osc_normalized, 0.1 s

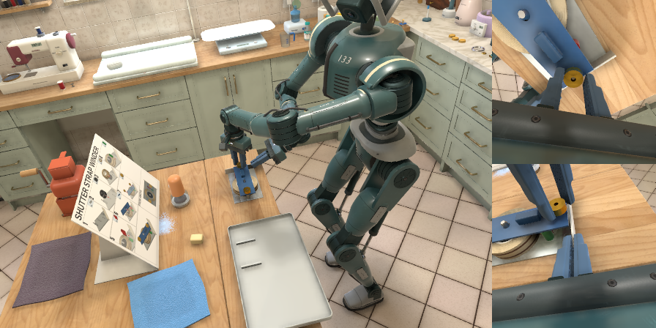R 423 -50 23, 89 0 -45, 0 -100 0, 3. L 480 -37 49, 0 1 -100, 65 -76 -1, 28. Base. Camera 548 1052 880, -7 -79 -61, -98 18 -13

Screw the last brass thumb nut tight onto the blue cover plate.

[0.000, 0.000, 0.000, 0.000, 0.000, 0.000, 1.00, 0.000, -0.002, 0.000, -0.003, -0.001, 0.005, 0.73, 0.000, 0.000, 0.000]
